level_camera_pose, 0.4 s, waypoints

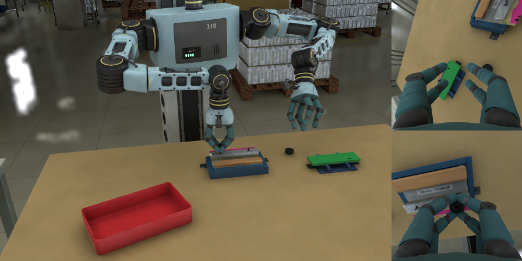R 49 562 1106, -1 100 1, -100 -1 7, 0, tips 19 -6 130, 19 7 130, -19 8 130, -19 -7 130. L 318 515 1138, -10 78 -62, -49 50 71, 33, tips 19 24 131, 19 -24 131, -19 -24 131, -19 24 131. Base. Camera 1412, -2 42 91, 100 5 0
R512640526499600501400499507000t500500500i500500500m500500500r500500500 L580629535490578438451550571033t500500500i500500500m500500500r500500500 B500500500

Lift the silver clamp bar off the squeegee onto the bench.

R511637529500600501401500512000t500506497i500489495m500489495r500511494 L580629535490578438451550571032m500499500
